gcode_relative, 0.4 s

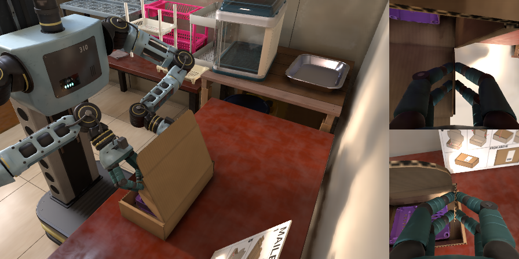R 485 -170 782, 74 -5 -67, -12 -99 -5, 0, tips 19 -4 131, 19 9 130, -19 8 130, -19 -5 130. L 501 94 736, 97 9 -24, -11 99 -5, 0, tips 19 6 130, 19 -6 130, -19 -8 131, -19 5 131. Base. Camera 845 -535 1352, -38 69 -61, 87 50 2

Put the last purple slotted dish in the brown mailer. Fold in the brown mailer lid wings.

T1 G91 G1 X-1.1 Y0.2 Z-15.1 A-2.5 B-6.3 C4.5 S0.0
T2 G91 G1 X-6.1 Y3.7 Z-8.4 A2.9 B-6.1 C-4.6 S0.0
